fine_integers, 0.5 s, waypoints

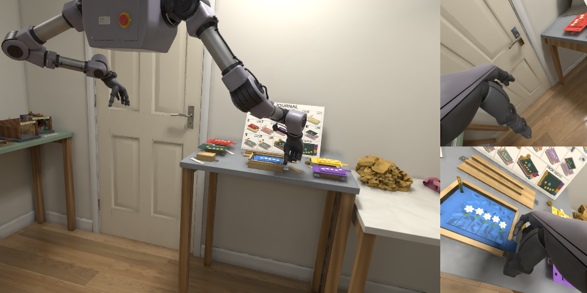R 387 -530 29, -24 6 -97, 97 2 -24, 23, tips 15 20 109, 23 73 110, 5 43 74, -11 40 66, -27 38 59. L 292 342 216, 0 0 -100, -100 0 0, 96, tips 15 12 123, 26 -105 124, 5 -106 125, -16 -106 122, -40 -102 103. Base. Camera -858 -763 400, 89 40 -24, 42 -90 7
38661,-53027,2910,-20526,-20717,1863,2253,1536,2040,10867,2323,7259,11008,500,4329,7444,-1130,4002,6576,-2715,3806,5902,29162,34186,21607,-22210,22216,-17,9600,1501,1196,12309,2592,-10541,12444,500,-10618,12530,-1611,-10632,12169,-3972,-10201,10319,0,0,0

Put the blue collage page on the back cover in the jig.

39004,-52942,4759,-20454,-20748,1866,2135,1514,1965,10864,2324,6927,10911,500,4337,7412,-1142,4009,6531,-2718,3804,5911,29124,34247,21614,-22208,22215,-6,9600,1500,1194,12310,2592,-10540,12445,500,-10616,12531,-1611,-10632,12169,-3972,-10201,10319,-8,8,-2
